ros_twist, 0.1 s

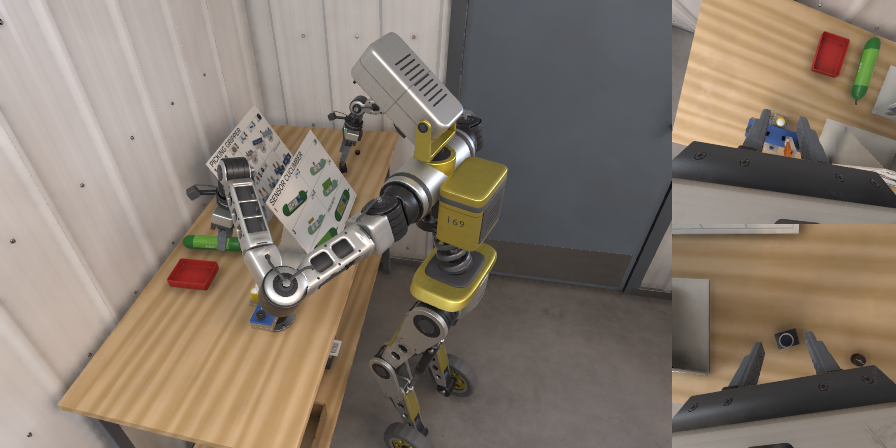R 577 -327 917, 27 21 -94, 61 -79 0, 57. L 385 423 1131, 27 16 -95, 45 -89 -2, 38. Base. Camera -397 942 1883, 49 -60 -63, -81 -59 -7

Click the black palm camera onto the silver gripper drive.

right_twist: {linear: {x: 0.014, y: -0.002, z: -0.104}, angular: {x: 0.00, y: 0.00, z: 0.22}}
right_gripper: {position: 0.057}
left_twist: {linear: {x: 0.000, y: 0.000, z: 0.000}, angular: {x: 0.00, y: 0.00, z: 0.00}}
left_gripper: {position: 0.038}
cmd_vel: {linear: {x: 0.000, y: 0.000}, angular: {z: 0.00}}
